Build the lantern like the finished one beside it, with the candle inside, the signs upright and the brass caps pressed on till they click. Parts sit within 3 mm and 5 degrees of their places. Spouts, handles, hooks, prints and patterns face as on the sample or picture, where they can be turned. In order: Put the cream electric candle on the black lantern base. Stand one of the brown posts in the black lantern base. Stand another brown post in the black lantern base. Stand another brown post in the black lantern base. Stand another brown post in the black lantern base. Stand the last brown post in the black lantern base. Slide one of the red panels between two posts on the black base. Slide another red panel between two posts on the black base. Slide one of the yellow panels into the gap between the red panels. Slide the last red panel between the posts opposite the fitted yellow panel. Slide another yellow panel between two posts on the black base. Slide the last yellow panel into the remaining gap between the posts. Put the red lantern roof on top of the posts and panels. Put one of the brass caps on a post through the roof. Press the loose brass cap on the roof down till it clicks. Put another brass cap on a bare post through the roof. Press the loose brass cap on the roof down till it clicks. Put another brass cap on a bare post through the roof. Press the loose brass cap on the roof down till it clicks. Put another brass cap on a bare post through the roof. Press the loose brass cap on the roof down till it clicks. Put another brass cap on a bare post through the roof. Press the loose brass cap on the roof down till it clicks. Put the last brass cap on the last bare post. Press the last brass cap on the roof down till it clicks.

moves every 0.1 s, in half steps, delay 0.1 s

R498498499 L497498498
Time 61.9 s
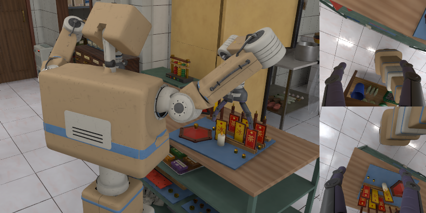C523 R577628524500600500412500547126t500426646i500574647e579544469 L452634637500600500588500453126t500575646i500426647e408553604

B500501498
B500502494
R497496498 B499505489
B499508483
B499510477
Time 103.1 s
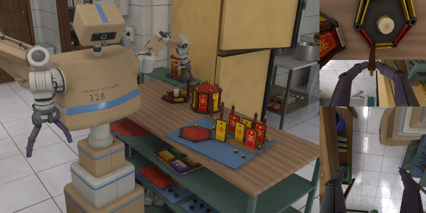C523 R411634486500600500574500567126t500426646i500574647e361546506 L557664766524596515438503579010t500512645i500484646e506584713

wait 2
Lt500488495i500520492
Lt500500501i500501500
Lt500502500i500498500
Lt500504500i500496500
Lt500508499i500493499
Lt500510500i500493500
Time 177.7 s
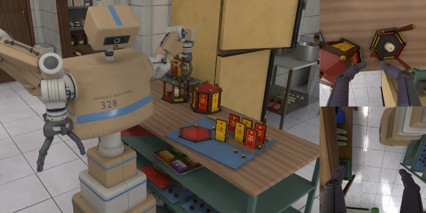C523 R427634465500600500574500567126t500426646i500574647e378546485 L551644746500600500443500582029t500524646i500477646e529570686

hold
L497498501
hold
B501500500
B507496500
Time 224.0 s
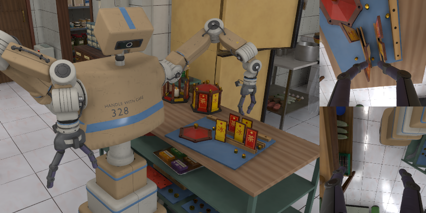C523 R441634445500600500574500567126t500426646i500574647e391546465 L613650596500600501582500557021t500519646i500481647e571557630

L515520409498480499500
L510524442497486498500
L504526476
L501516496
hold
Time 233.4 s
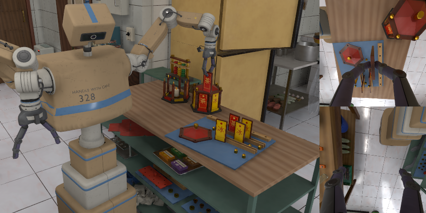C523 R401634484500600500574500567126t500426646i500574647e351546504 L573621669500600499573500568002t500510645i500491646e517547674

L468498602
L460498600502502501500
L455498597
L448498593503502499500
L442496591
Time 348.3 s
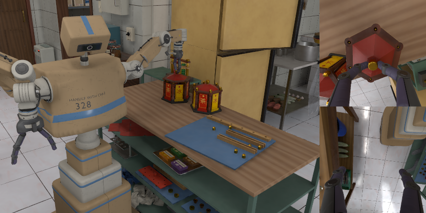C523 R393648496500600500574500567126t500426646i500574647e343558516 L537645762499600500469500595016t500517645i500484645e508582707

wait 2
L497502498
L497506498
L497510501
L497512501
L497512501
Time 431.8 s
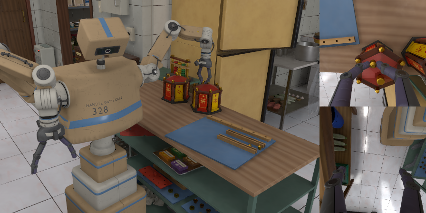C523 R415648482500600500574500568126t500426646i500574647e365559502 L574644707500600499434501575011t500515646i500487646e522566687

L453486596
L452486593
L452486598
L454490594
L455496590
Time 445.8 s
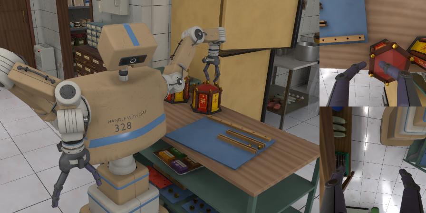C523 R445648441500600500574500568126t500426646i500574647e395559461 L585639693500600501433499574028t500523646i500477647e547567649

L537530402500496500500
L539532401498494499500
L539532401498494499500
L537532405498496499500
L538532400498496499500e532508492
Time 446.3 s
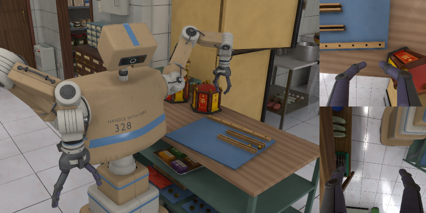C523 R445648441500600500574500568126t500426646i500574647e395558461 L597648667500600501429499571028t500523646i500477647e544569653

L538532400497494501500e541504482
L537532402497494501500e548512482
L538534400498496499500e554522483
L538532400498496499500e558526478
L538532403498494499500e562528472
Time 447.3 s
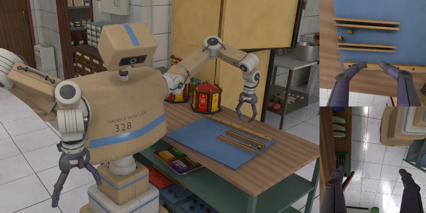C523 R445648441500600500574500568126t500426646i500574647e395559461 L619667613499600501423499564028t500523646i500477647e574580637

L537530405497496498500
L537534409498496499500
L533536418
L520534448
L507530478497500498500
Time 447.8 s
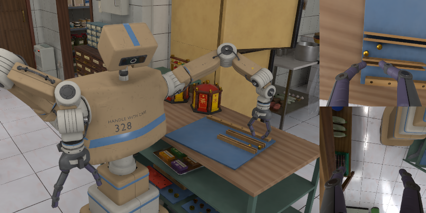C523 R445648441500600500574500568126t500426646i500574647e394558461 L629677588499600501420499560028t500523646i500477647e586583614

L502516497
hold
hold
hold
L497496501
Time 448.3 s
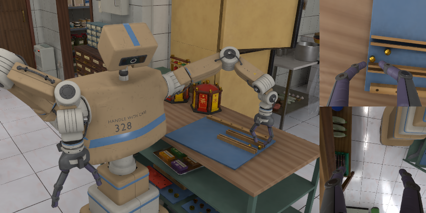C523 R444648441500600500574500568126t500426646i500574647e394558461 L631682585500600500420500560028t500523646i500477647e588586612

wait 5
L500496500
hold
hold
hold
L496510499
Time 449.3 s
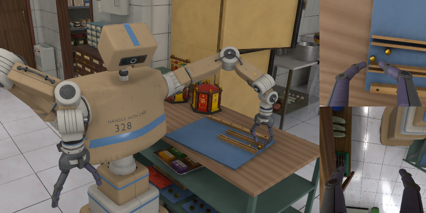C523 R444648441500600500574500568126t500426646i500574647e394558461 L631682585500600500420500560028t500523646i500477647e588586612

L497522498
L498528499501500498500
L497526501
L497514501
hold
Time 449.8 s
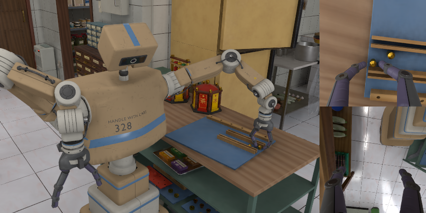C523 R445648441500600500574500568126t500426646i500574647e394558461 L631689585500600500420500560028t500523646i500477647e589589611

hold
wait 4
Lt500490500i500511500
Lt500497499i500505498
Lt500496500i500504500
Lt500498500i500503500
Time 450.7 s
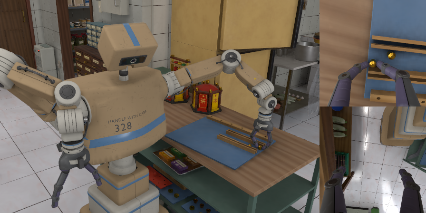C523 R444648441500600500574500568126t500426646i500574647e394558461 L631689585500600500420500560017t500517646i500484646e589590611

Lt500495499i500505499
Lt500496500i500504500
Lt500498499i500503499
Lt500496498i500507497
Lt500493497i500512495
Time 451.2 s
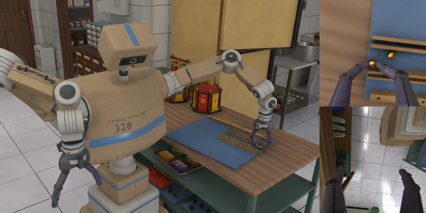C523 R444648441500600500574500568126t500426646i500574647e394558461 L631689585500600500420500560014t500515646i500485647e589590611

Lt500492497i500512495
L497488501
L497472501i500511496
L497446501
L497416501
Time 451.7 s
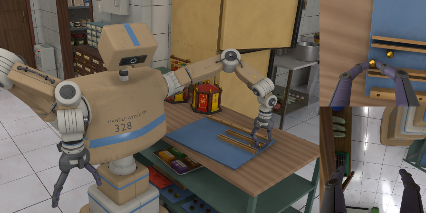C523 R445648441500600500574500568126t500426646i500574647e394558461 L631685585500600500420500560011t500514645i500486646e589588611

L497396501
L497388501
L497388501
L497390498
L497408501
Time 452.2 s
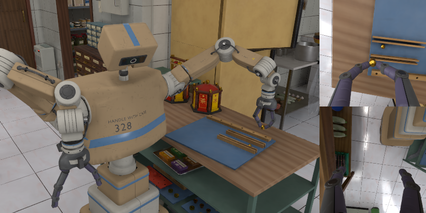C523 R444648441500600500574500568126t500426646i500574647e394558461 L631658585501600500420501560011t500514645i500486646e582575611

L497434501
L497464501
L497484501
hold
hold
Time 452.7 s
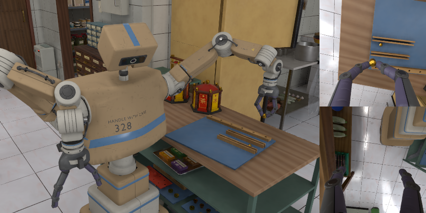C523 R444648441500600500574500568126t500426646i500574647e394558461 L631646585500600500420500560011t500514645i500486646e578569607

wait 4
B495501500
B486501500
B475502500
L494494506 B466504500
B457505500
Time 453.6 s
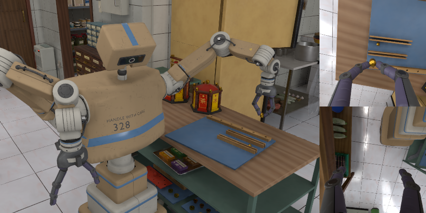C523 R441648445500600500574500568126t500426646i500574647e390559466 L627646589500600500420500560011t500514645i500486646e575568612

B448505500
B442506500
B438507500
B435507500
B431507500
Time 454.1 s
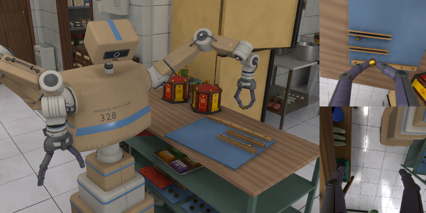C523 R424648469500600500574500568126t500426646i500574647e374558489 L610646612501600500420500560011t500514645i500486646e558568634

B433507500
B434507500
B436506500
B442506500
B448505500
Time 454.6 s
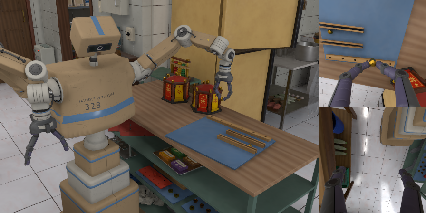C523 R402648498500600500574500568126t500426646i500574647e352558518 L589646641500600500420500560011t500514645i500486646e536569663

B454505500
B463504500
B473503500
B483502500
hold
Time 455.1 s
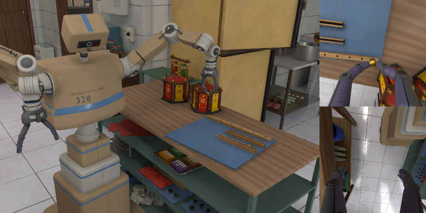C523 R389648516500600500574500568126t500426646i500574647e339558536 L575646659501600500420500560011t500514645i500486646e523569681

hold
hold
L494494520 B500500500
L490492544
L489492574
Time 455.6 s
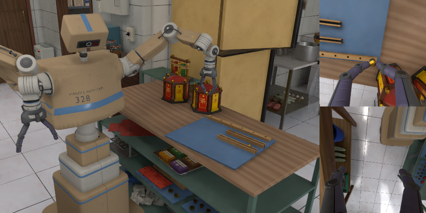C523 R388648517500600500574500568126t500426646i500574647e338558537 L574646662500600500420500560011t500514645i500486646e521569684

L489492596
L486492611e478496558
L486492615e473492552
L484490614e476494544
L485490613e480498537
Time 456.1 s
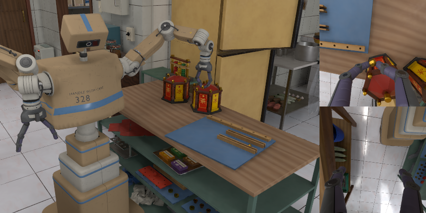C523 R388648517500600500574500568126t500426646i500574647e338559537 L571645687500600499420501560011t500514645i500486646e516568699

L486490615
L484488617
L484488614
L486490615
L486490615
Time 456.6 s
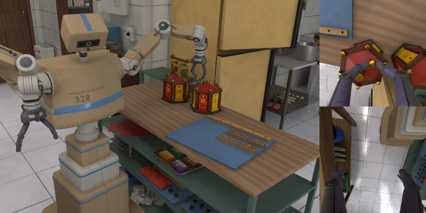C523 R388648517500600500574500568126t500426646i500574647e338558537 L567643717500600499420501560011t500514645i500486646e511568709

L487490614
L487488614
L487490614
L488492612
L488498605
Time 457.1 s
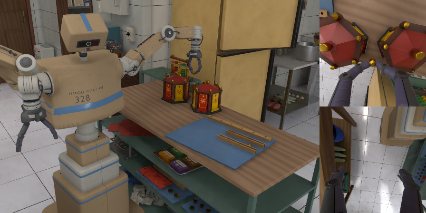C523 R388648517500600500574500568126t500426646i500574647e338558537 L564641748500600499420501560011t500514645i500486646e516576711

L487520585
L489540560
L495544533
L498536513
L499518502
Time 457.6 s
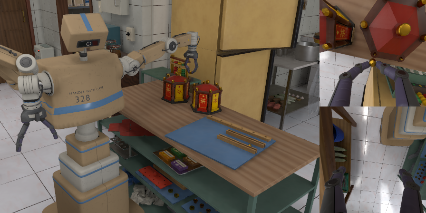C523 R388648517500600500574500568126t500426646i500574647e338558537 L561648768500600500420500560011t500514645i500486646e519593719

L497502501
hold
hold
hold
hold
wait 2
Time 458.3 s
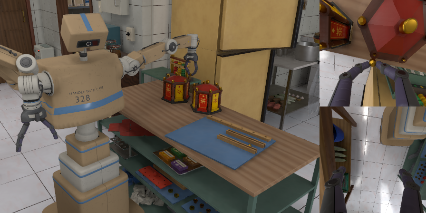C523 R388648517500600500574500568126t500426646i500574647e338558537 L562651768500600500420500560011t500514645i500486646e519594720

hold
L496496499
hold
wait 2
L491498496
L486498493
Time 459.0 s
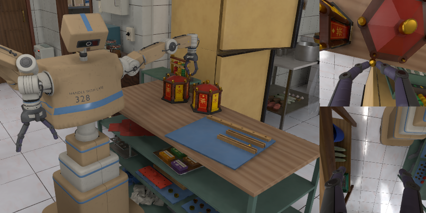C523 R388648517500600500574500568126t500426646i500574647e338558537 L561651768500600500420500560011t500514645i500486646e519594720

L482498491
L481498492
L486500496
L494502498499500502500
L497502501
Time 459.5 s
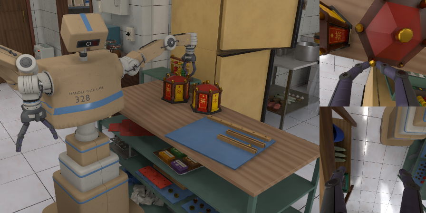C523 R388648517500600500574500568126t500426646i500574647e338558537 L558652766501600500420500560011t500514645i500486646e517589719

L497504501
L496508499
L497512498
L498508499
hold
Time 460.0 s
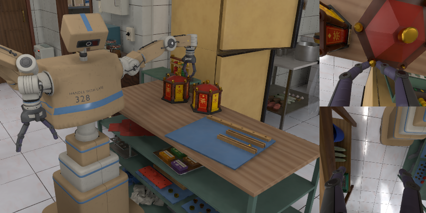C523 R388648517500600500574500568126t500426646i500574647e338558537 L558655766500600500420500560011t500514645i500486646e517590720

hold
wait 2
Lt500496499i500505499
Lt500501500i500501500
Lt500502500i500498500
Lt500503500i500497500
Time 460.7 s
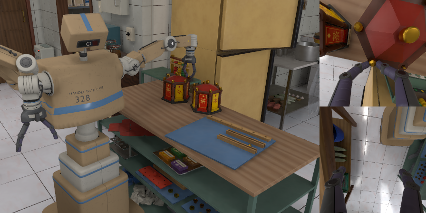C523 R388648517500600500574500568126t500426646i500574647e338558537 L558655766500600500420500560013t500515646i500486646e517591720

hold
Li500498500
Lt500502500i500498500
hold
Li500498500
Lt500501500
L496492499
L494484498
